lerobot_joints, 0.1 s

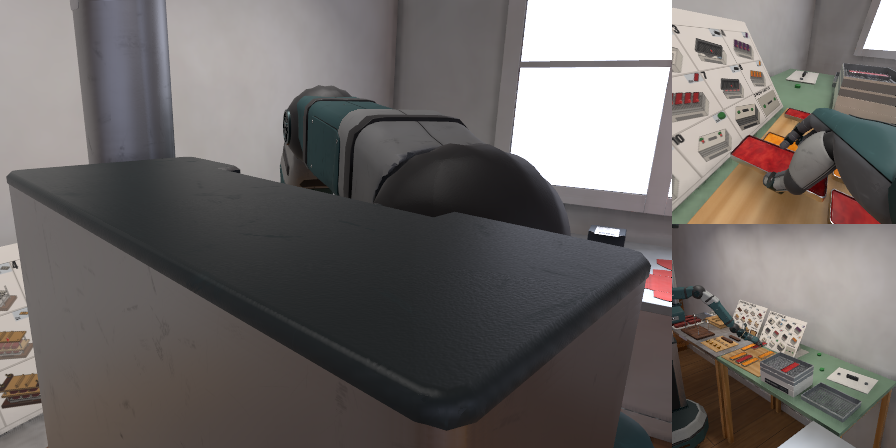R joints -61 77 69 -16 52, 393 671 82, -22 57 -79, 93 38 1, 26, tips 15 17 124, 15 73 125, 6 44 63. Torso joints 832. Base. Camera -190 -145 548, 68 69 -26, 71 -70 2
{"j1.pos": -60.9, "j2.pos": 76.6, "j3.pos": 68.6, "j4.pos": -16.3, "j5.pos": 51.7, "grip.pos": 27, "thumb_x.pos": 14.6, "thumb_y.pos": 17.4, "thumb_z.pos": 124.4, "index_x.pos": 15.4, "index_y.pos": 72.8, "index_z.pos": 125.2, "middle_x.pos": 6.1, "middle_y.pos": 44.4, "middle_z.pos": 63.1, "t1.pos": 831.9, "forward.pos": 0.0, "left.pos": 0.0, "turn_left.pos": 0.0}

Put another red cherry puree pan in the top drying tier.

{"j1.pos": -61.6, "j2.pos": 68.0, "j3.pos": 76.9, "j4.pos": -15.3, "j5.pos": 51.3, "grip.pos": 12, "thumb_x.pos": 16.1, "thumb_y.pos": 35.1, "thumb_z.pos": 121.3, "index_x.pos": 17.3, "index_y.pos": 55.1, "index_z.pos": 121.3, "middle_x.pos": 6.1, "middle_y.pos": 44.8, "middle_z.pos": 62.4, "t1.pos": 831.9, "forward.pos": -0.1, "left.pos": 0.0, "turn_left.pos": 0.0}
